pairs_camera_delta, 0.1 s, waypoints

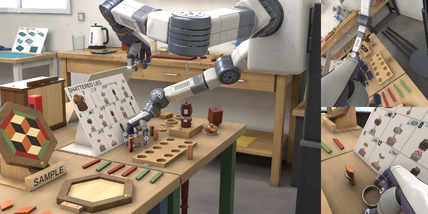R -105 149 1904, 1 97 -23, -100 0 -3, 40, tips 15 9 124, 15 84 125, 6 43 75, -9 41 66, -21 39 60. L -65 -112 1408, 0 97 23, -50 20 -85, 23, tips 16 -21 107, 17 -73 108, 6 -44 74, -10 -40 66, -21 -39 59. Base. Camera 587, 0 -97 -23

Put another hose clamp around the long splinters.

R: position x=+0 y=+3 z=+1 rotation rx=+0.1 ry=+0.1 rz=+0.1 grip=+1 thumb thumb_x=+0 thumb_y=-1 thumb_z=+0 index index_x=+0 index_y=+1 index_z=+0 middle middle_x=+0 middle_y=+0 middle_z=+0 ring ring_x=+0 ring_y=-1 ring_z=-1 little little_x=+0 little_y=+0 little_z=+0 | L: position x=+0 y=-1 z=+0 rotation rx=+0.1 ry=-0.8 rz=-0.4 grip=-1 thumb thumb_x=+0 thumb_y=+0 thumb_z=-1 index index_x=+0 index_y=+0 index_z=+0 middle middle_x=+1 middle_y=+0 middle_z=+0 ring ring_x=+0 ring_y=+0 ring_z=+0 little little_x=+0 little_y=+0 little_z=+0 | base forward=+0 left=+0 turn_left=+0.0
